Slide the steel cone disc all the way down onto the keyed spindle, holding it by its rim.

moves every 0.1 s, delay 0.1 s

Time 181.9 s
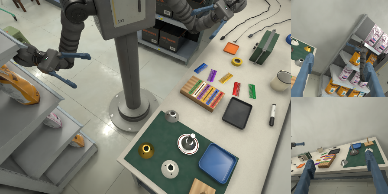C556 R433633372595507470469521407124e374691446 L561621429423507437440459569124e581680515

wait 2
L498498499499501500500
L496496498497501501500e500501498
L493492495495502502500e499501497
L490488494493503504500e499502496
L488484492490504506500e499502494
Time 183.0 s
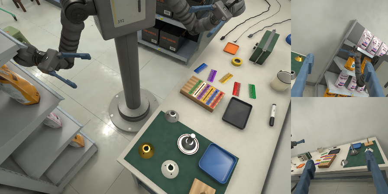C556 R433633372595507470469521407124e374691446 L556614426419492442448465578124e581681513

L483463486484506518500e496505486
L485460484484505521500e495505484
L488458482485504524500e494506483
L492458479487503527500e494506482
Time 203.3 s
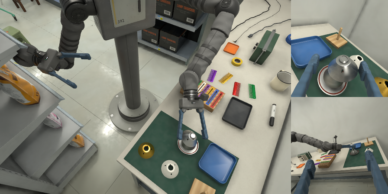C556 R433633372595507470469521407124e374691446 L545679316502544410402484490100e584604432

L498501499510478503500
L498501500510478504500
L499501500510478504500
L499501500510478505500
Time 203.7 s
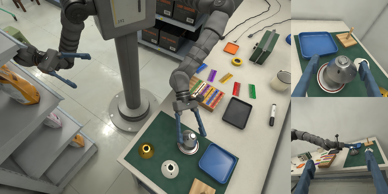C556 R433633372595507470469521407124e374691446 L545679316521553418408483465100e575601426

L498500500510478505500
L498501500510478505500
L498501500510478505500
L499501501510479505500
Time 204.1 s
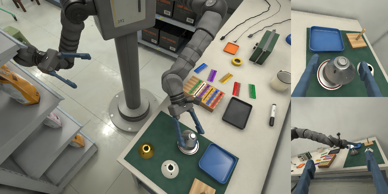C556 R433633372595507470469521407124e374691446 L545679316536563431420483443100e565599421

L498501501510479505488
L498501501509481505500
L498501501508484504500
L499501501506489503500
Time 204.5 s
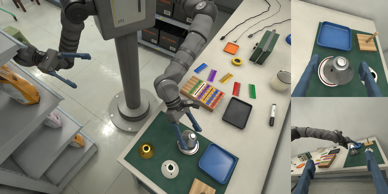C556 R433633372595507470469521407124e374691446 L545680316546571447436486425100e555600416

hold
L500500500
hold
hold
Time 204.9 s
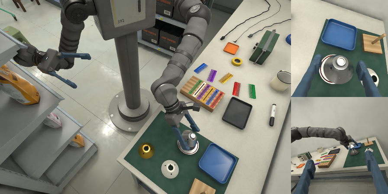C556 R433633372595507470469521407124e374691446 L545680316549575456444488418088e550602414

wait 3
L500500500499501500491
L500500501498502501487e505494502
L500500501
hold
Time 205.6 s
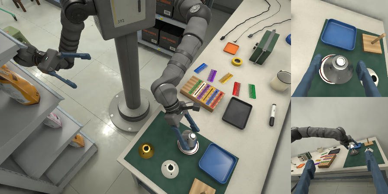C556 R433633372595507470469521407124e374691446 L545680316548575455443488419081e550602415

hold
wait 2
L500500500500500500489
hold
hold
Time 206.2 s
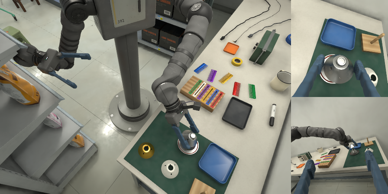C556 R433633372595507470469521407124e374691446 L545680316547575454443486419075e551601415

hold
hold
hold
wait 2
L501500499498503495500
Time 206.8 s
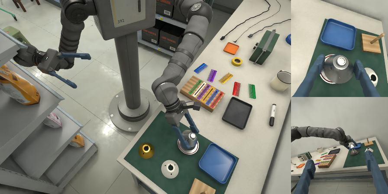C556 R433633372595507470469521407124e374691446 L545680316547575454443486419073e551601415

L502499499497506491500
L503499499496509485500
L503498499496512482500e504506501
L503497498495514482500e508507502
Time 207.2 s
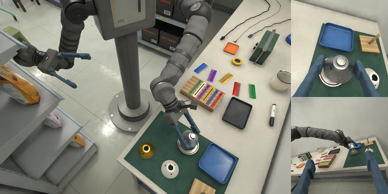C556 R433633372595507470469521407124e374691446 L545680316552568448436490424073e551600415

L503496498495516483500
L501495498496519488500
L499494498497522494500e533495513
L498493498499525498500e544498518
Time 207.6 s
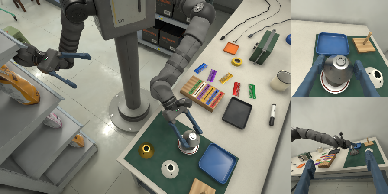C556 R433633372595507470469521407124e374691446 L546678316552556436423499437073e554601416

L498494498500526500500
L498495499500527500500
L498497499499527500500
L497498500500527500500
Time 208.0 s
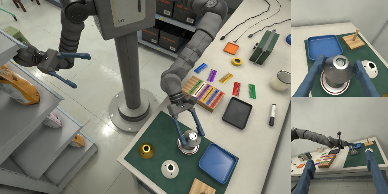C556 R433633372595507470469521407124e374691446 L545677315533556424408500460073e567600422

L498500500500527501500
L498500500500527501500
L498500500500527501500
L498500501500527500500
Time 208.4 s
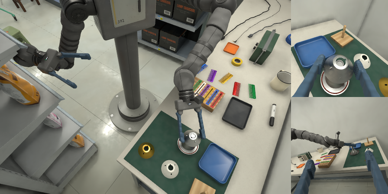C556 R433633372595507470469521407124e374691446 L545676315510556417401499488073e577599428

L498500501500527500500
L498500501500526500500
L499500501500526500500
L498499501500526501500
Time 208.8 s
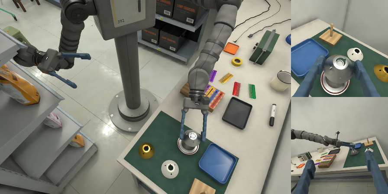C556 R433633372595507470469521407124e374691446 L544677315486556418401500517073e583598433

L499499501500527501500
L499500502500527501500
L498500502500527500500
L497500502500526500500e493513492
